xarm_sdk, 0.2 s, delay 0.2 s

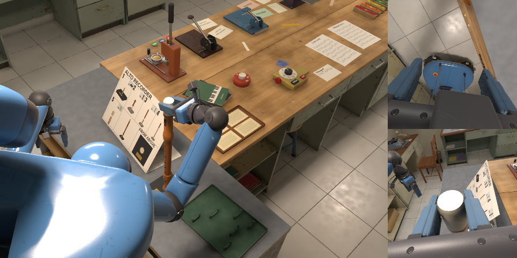R 530 -390 507, 72 61 -34, 65 -76 1, 38. L 633 56 220, 0 0 -100, 0 -100 0, 94. Base. Camera -480 -320 1409, 70 -12 -71, -10 -99 6
right.set_servo_cartesian([529.9, -390.1, 507.5, 178.5, -70.2, 41.9])
right.set_gripper_position(348)
left.set_servo_cartesian([633.2, 56.0, 220.0, 179.9, -0.1, 0.0])
left.set_gripper_position(850)
base.move(0.0, 0.0, 0.0)

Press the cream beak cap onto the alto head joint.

right.set_servo_cartesian([533.4, -392.2, 508.2, 179.6, -69.8, 40.8])
right.set_gripper_position(0)
left.set_servo_cartesian([635.7, 54.4, 219.1, 180.0, 0.0, 0.0])
base.move(0.1, 0.1, 0.0)
